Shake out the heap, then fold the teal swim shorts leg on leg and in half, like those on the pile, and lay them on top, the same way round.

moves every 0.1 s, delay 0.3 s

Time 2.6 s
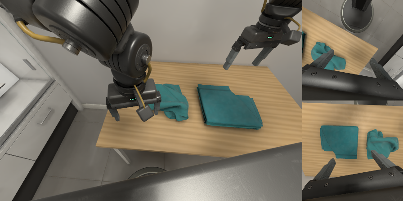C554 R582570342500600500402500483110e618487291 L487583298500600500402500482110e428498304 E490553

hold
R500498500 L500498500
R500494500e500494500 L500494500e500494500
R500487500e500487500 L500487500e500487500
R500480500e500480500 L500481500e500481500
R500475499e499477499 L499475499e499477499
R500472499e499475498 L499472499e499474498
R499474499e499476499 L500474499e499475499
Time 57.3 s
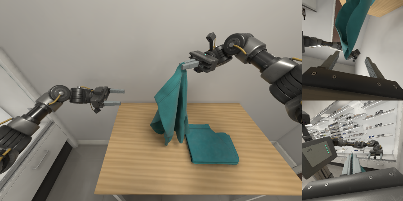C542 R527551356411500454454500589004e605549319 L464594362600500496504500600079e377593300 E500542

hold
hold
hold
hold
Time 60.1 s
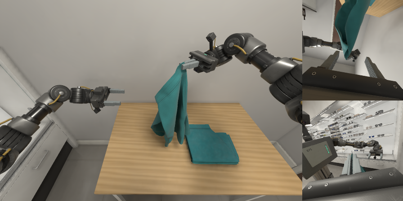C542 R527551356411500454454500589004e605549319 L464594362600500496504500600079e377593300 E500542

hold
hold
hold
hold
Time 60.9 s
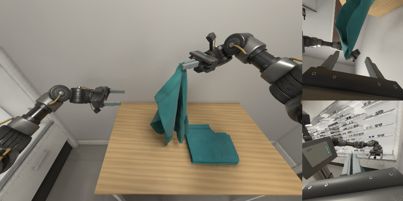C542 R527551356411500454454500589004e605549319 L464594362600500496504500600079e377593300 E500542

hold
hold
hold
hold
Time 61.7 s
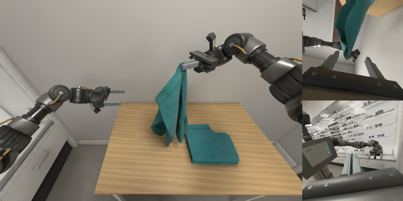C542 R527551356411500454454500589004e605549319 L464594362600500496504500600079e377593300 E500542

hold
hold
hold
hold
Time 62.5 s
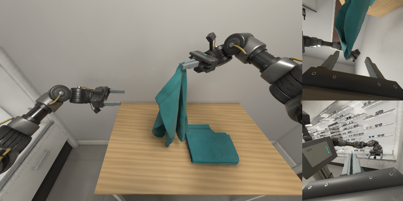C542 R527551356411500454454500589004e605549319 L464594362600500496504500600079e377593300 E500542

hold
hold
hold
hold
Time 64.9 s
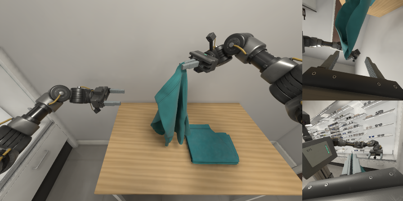C542 R527551356411500454454500589004e605549319 L464594362600500496504500600079e377593300 E500542

hold
hold
hold
hold
hold
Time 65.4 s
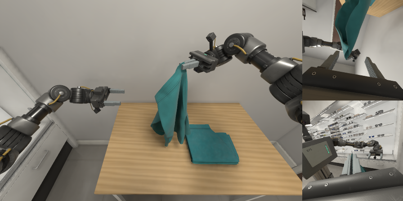C542 R527551356411500454454500589004e605549319 L464594362600500496504500600079e377593300 E500542

hold
hold
hold
hold
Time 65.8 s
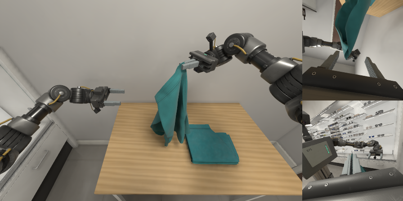C542 R527551356411500454454500589004e605549319 L464594362600500496504500600079e377593300 E500542

hold
hold
hold
hold
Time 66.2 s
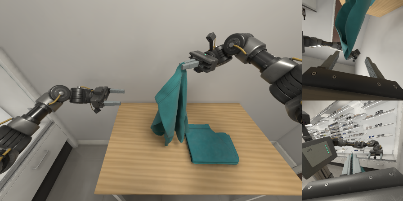C542 R527551356411500454454500589004e605549319 L464594362600500496504500600079e377593300 E500542

hold
hold
hold
hold
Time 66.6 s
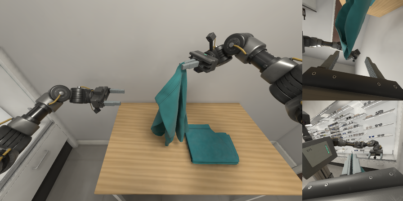C542 R527551356411500454454500589004e605549319 L464594362600500496504500600079e377593300 E500542

hold
hold
hold
hold
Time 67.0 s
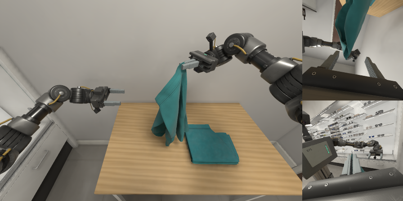C542 R527551356411500454454500589004e605549319 L464594362600500496504500600079e377593300 E500542

hold
L509498497495503500497
L518497495490507499500
L524497493487509499500
L524497494486509499493
L523497493486509499500
L523497493486509498496
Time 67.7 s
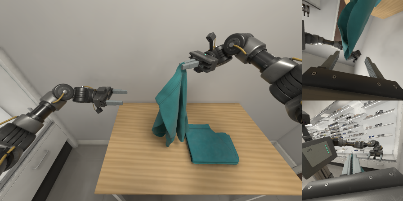C542 R527551356411500454454500589004e606549319 L468593361599498490510509599076e379593303 E500542

L522497493486508498500
L523497493486509499497
L523496494487509499500
L523496494487509499497
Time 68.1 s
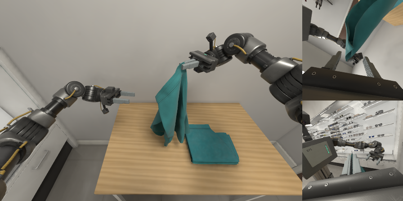C542 R527551356411500454454500589004e605549319 L477592358598494479522527594067e387592309 E500542

L523497494486508499500
L522497493486508498497
L522497493486509498500
L521496494487509499497
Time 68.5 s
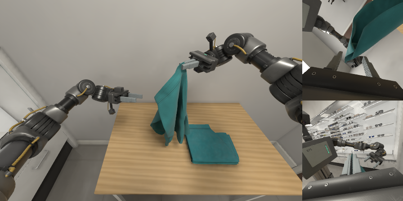C542 R527551356411500454454500589004e605549319 L486591356594488469533543584061e396592314 E500542

L522495495487509499500
L521496494487508499500
L514498496491505499500
L506499498
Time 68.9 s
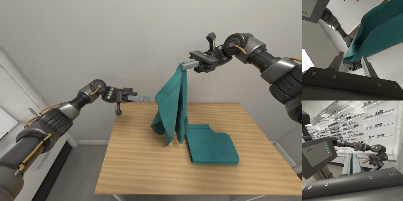C542 R527551356411500454454500589004e605549319 L495590353590479461543557570055e407591318 E500542

hold
hold
hold
hold
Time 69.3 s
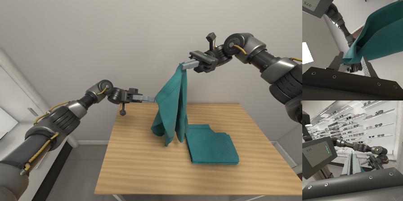C542 R527551356411500454454500589004e605549319 L499589352587474459548564561055e413590320 E500542

hold
hold
hold
hold
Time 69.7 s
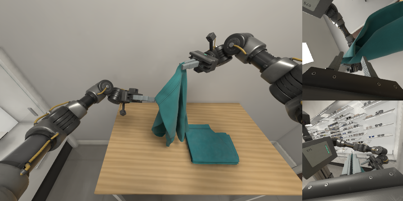C542 R527551356411500454454500589004e605549319 L500589352587474459548563561055e413590320 E500542

hold
hold
hold
hold
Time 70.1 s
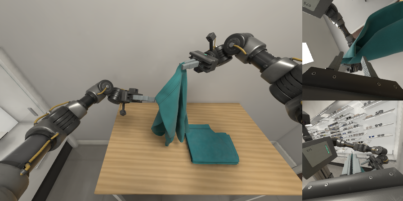C542 R527551356411500454454500589004e605549319 L499589352587474459548563561055e413590320 E500542

hold
hold
hold
hold
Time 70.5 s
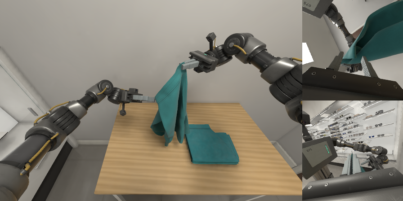C542 R527551356411500454454500589004e605549319 L499589352587474459548563561055e413590320 E500542

hold
hold
hold
hold
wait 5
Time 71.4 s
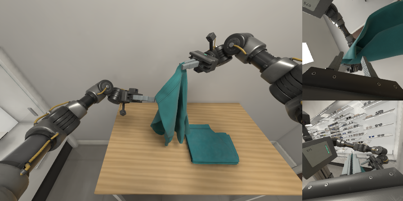C542 R527551356411500454454500589004e605549319 L499589352587474459548563561055e413590320 E500542

hold
hold
hold
hold
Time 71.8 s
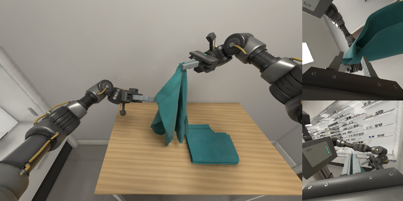C542 R527551356411500454454500589004e605549319 L499589352587474459548563561055e413590320 E500542

hold
hold
hold
hold
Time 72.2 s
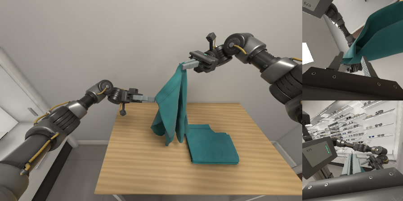C542 R527551356411500454454500589004e605549319 L499589352587474459548563561055e413590320 E500542

hold
hold
hold
hold
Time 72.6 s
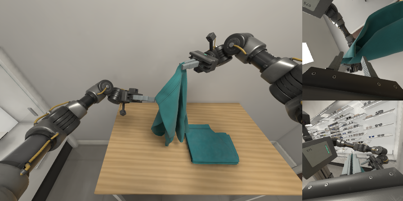C542 R527551356411500454454500589004e605549319 L499589352587474459548563561055e413590320 E500542

hold
hold
hold
hold
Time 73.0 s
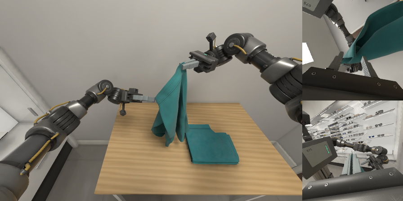C542 R527551356411500454454500589004e605549319 L499589352587474459548563561055e413590320 E500542

L505498497
L511497494500500500497
L515496492
L516496492
L515495493
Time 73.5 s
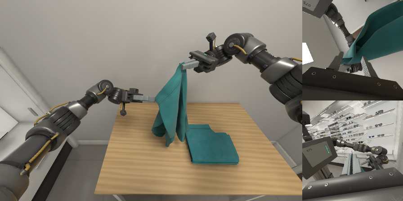C542 R527551356411500454454500589004e605549319 L501589352587474459548563561055e414591320 E500542

L515496492
L515496492
L514496493
L509497496500500499497
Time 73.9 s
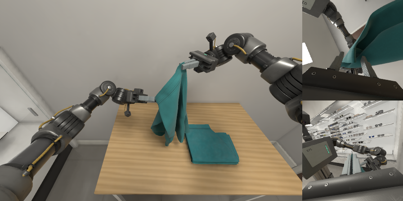C542 R527551356411500454454500589004e605549319 L507587349587474459548563561052e416595319 E500542

hold
L500500499500500500497
hold
hold
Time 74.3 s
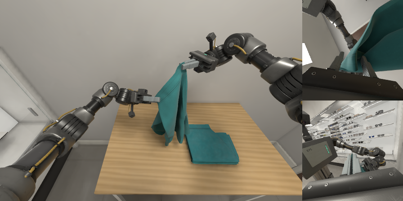C542 R527551356411500454454500589004e605549319 L511586347587474458548563561052e419598318 E500542

hold
hold
hold
hold
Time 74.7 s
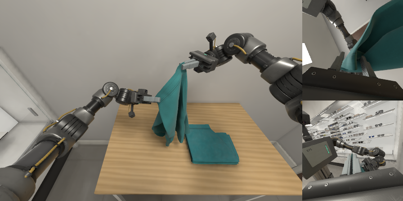C542 R527551356411500454454500589004e605549319 L511586347587474458548563561049e420599318 E500542

hold
hold
hold
hold
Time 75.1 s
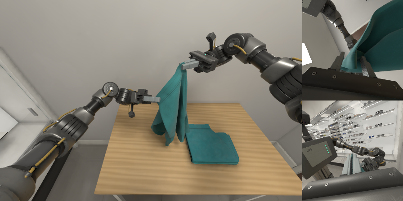C542 R527551356411500454454500589004e605549319 L511586347587474458548563561049e419599317 E500542

L500500500500500500488
hold
hold
hold
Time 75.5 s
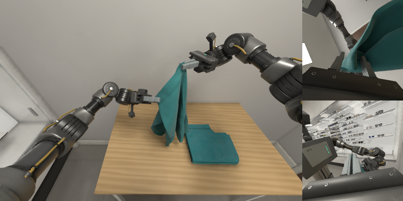C542 R527551356411500454454500589004e605549319 L511586347587474459548563561049e419598318 E500542

L500499499500500500488
hold
hold
hold
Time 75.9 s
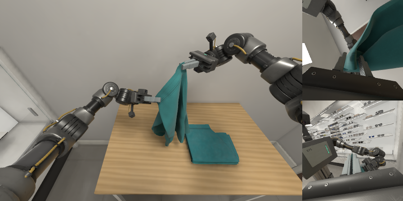C542 R527551356411500454454500589004e605549319 L511586347587474459548563561037e420598318 E500542

L501500500500500500490
L501500500500500500490
L500500500501500500496
hold
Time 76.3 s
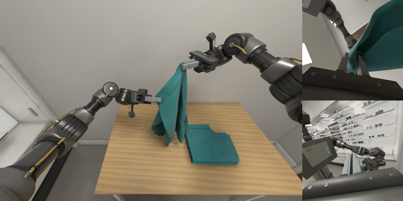C542 R527551356411500454454500589004e605549319 L511586347587474459548563561018e420598318 E500542

hold
L500500499
L500500499500500500494
L500500499500500500494
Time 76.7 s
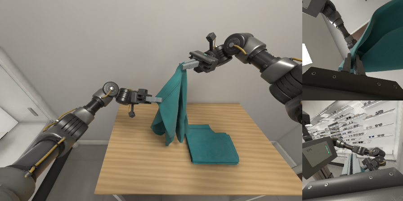C542 R527551356411500454454500589004e605549319 L512586347587474458548563561011e420598318 E500542

hold
hold
L500499500
hold
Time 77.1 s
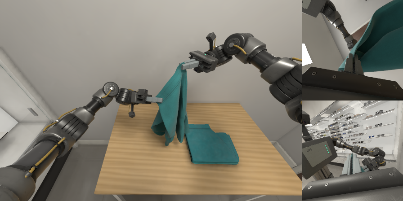C542 R527551356411500454454500589004e605549319 L512586347587474458548563561003e420598318 E500542

hold
hold
L500500499
hold
hold
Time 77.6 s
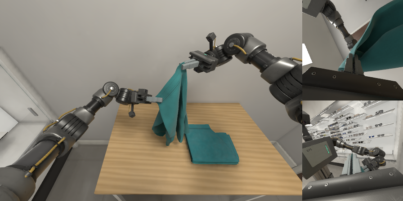C542 R527551356411500454454500589004e605549319 L512586347587474458548563561003e420598318 E500542

hold
hold
hold
hold
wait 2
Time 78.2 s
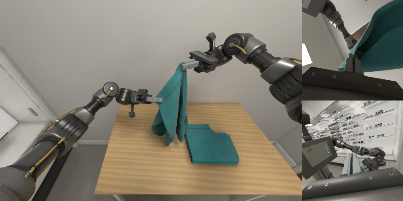C542 R527551356411500454454500589004e605549319 L512586347587474458548563561003e420598318 E500542

hold
hold
hold
hold
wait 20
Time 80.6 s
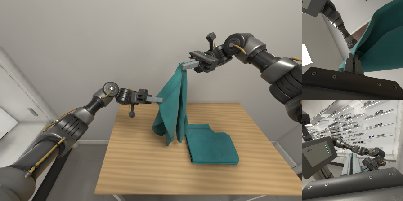C542 R527551356411500454454500589004e605549319 L512586347587474458548563561003e420598318 E500542

hold
hold
hold
hold
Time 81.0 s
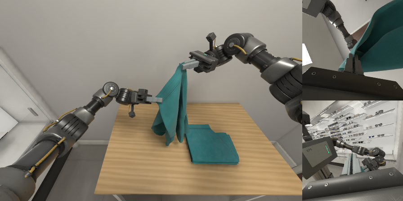C542 R527551356411500454454500589004e605549319 L512586347587474458548563561003e420598318 E500542

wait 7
R498502500500502500500 L497492501504499502500
R496504500500504499500 L494485503508497504500
R495506500500505499500 L491480504510496506500
R496506500501505499500 L491480504510496506500
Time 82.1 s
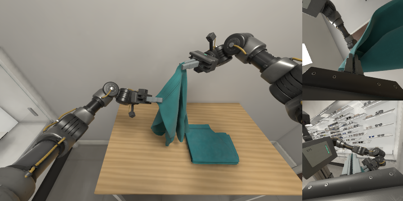C542 R527551356411500454454500589004e605549319 L512586347587474458548563561003e420598318 E500542

R496506500501505499500e510519495 L491480504510496506500
R496505501500505498500e510516494 L492480504511496506500
R496505501500506498500e510517494 L492480504511496506500
R496506501501506499500e507518495 L491480504511496506500
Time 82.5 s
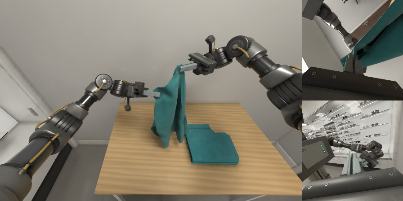C542 R525554356408502460460500592004e607555318 L508579349591487460540557572003e415594319 E500542

R496506501501506499500e506517495 L491480504510496506500
R496506501500505499500e504515496 L491481504510496506500
R496506501500505498500e503513496 L491480505510496506500
R496506501500506498500 L491480505511495506500
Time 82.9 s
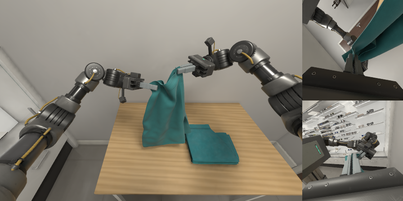C542 R524556356406504466466500594004e610562316 L506572350593498464532550580004e410587321 E500542

R496505501501506498500 L491479505511495505500
R496506500501505499500 L491479504510496505500
R496506500501505499500 L491479505510496506500
R496506501500506499500 L491480505510496506500e486470501
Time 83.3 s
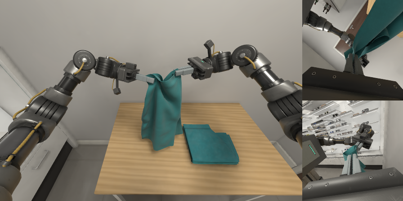C542 R522559357404507475475501597004e612568314 L502564352595512471522539589004e406579322 E500542

R496506501500506498500 L491480506511496506500e485468500
R496506501500506498500 L490480505511496506500e486469499
R496506500500505498500 L490479504511496506500
R497505501501506499500 L490480505510496506500
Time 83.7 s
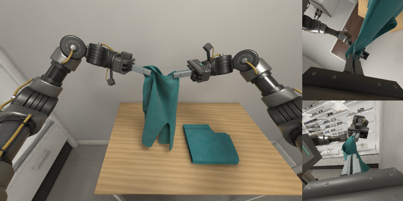C542 R521561358402509482482500598004e613572312 L498556355595523479514528595003e401569323 E500542

R496505501501506499500 L491480506510496506500
R496507501500506499500 L491479506510495506500
R497506501500505498500 L490478506511495506500e491470495
R498508501500505498500 L489478505510496505500e488470493
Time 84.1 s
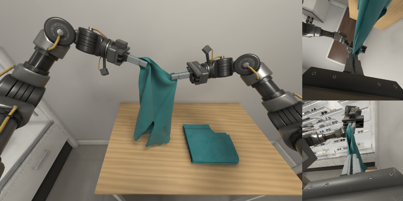C542 R519564358401511489489500599004e615576311 L495548357593534488508515599004e397558323 E500542

R499506500 L492484503507498503500e491477494
L495490501503499500500
R502503500500500498500
hold
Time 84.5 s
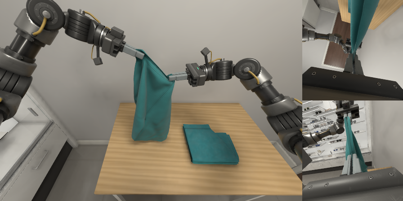C542 R517565359401512496496500600004e615580309 L492541359591542498502502600004e394547321 E500542

hold
L497496500
hold
hold
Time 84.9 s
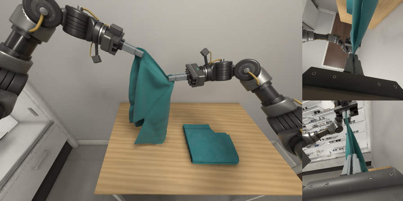C542 R517566359401512497497500600004e615580308 L491541359590543499501500600003e393544320 E500542

hold
hold
hold
hold
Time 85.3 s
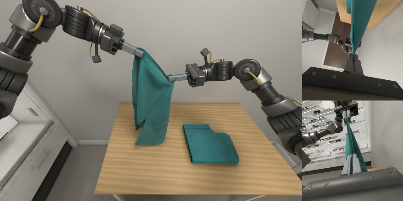C542 R517565359401512497497500600004e615580309 L491541359590543499501500600003e393544321 E500542

R497503499
R492503499
R489503499
R489502499500500499510
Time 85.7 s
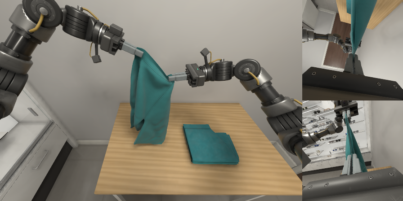C542 R517565359401512497497500600004e615580309 L491541359590543499501500600003e393544320 E500542

R493501499
hold
R500500499
R500500499500500500497
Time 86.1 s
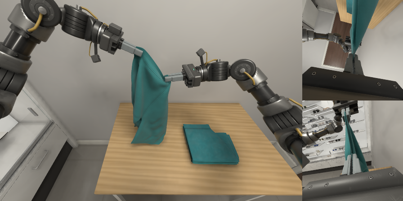C542 R513566359401513497497500600009e613581310 L491540359591542499501500600003e393544320 E500542

hold
R499500500500500500513
hold
R500499499
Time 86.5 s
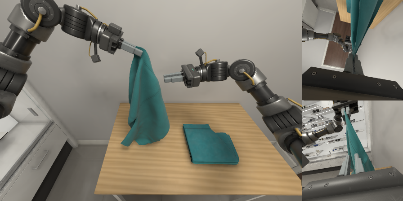C542 R513566359401513497497500600013e613581310 L491540359591542499501500600003e393544320 E500542

hold
R501499499500500500513
R500500500
hold
